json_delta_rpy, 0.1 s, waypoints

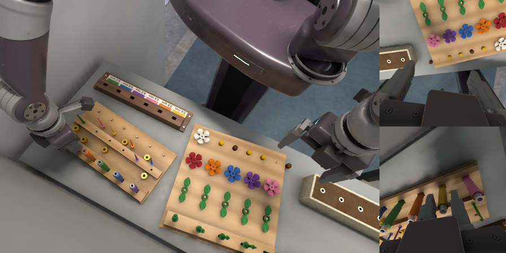R 538 -129 84, -1 0 -100, 0 -100 0, 28. L 208 313 246, 0 1 -100, 0 -100 -1, 94. Base. Camera 499 199 663, -36 -23 -91, -70 71 10

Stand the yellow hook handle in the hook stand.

{"right": {"position": {"x": 0.3, "y": -0.1, "z": 0.3}, "rotation": {"roll": 0.2, "pitch": -0.5, "yaw": 0.0}, "grip": 0.00}, "left": {"position": {"x": -0.2, "y": -0.1, "z": 0.6}, "rotation": {"roll": -0.3, "pitch": -0.1, "yaw": 0.0}}, "base": {"forward": 0.5, "left": 0.6, "turn_left": 0.0}}
